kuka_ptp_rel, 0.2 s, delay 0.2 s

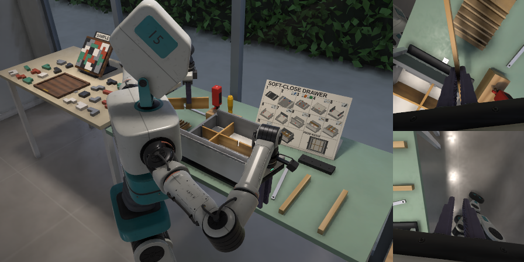R joints 108 82 -86 123 -75 107 113, 330 -360 214, -1 0 -100, -94 -35 0, 18. L joints 104 84 -84 119 101 -107 17, 343 391 206, 0 0 -100, 35 94 0, 7. Torso joints 401. Base. Camera -115 -1039 1027, 27 79 -56, 94 -35 -4

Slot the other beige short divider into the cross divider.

R: PTP_REL {A1 0.09, A2 -0.06, A3 0.07, A4 -0.15, A5 0.10, A6 0.15, A7 -0.05}
L: PTP_REL {A1 1.38, A2 -4.81, A3 -1.46, A4 -0.39, A5 0.95, A6 0.90, A7 -6.18}
L: GRIP(0.4)
SET_torso({t1 -1.2})
